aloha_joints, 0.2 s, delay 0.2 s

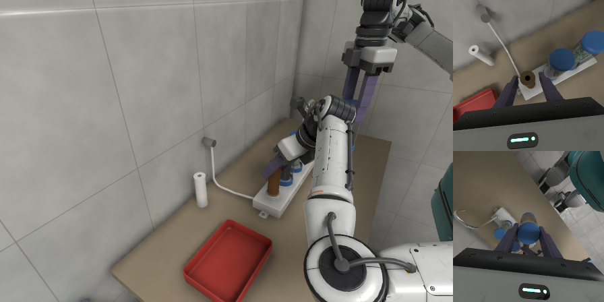R joints 119 36 -85 109 -60 103 -136, 360 -126 286, 0 0 -100, -55 84 0, 54. L joints 70 21 -67 109 51 -89 -131, 518 -5 132, 48 -25 -84, -47 -88 0, 56. Torso joints 298. Base. Camera 372 557 549, 40 -75 -53, -89 -46 -2
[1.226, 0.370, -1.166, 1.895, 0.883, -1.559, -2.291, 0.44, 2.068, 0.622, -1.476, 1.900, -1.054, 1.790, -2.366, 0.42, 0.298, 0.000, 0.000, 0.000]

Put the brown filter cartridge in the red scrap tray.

[1.205, 0.360, -1.189, 1.855, 0.852, -1.514, -2.306, 0.44, 2.069, 0.622, -1.476, 1.900, -1.054, 1.790, -2.366, 0.35, 0.299, 0.000, 0.000, 0.000]
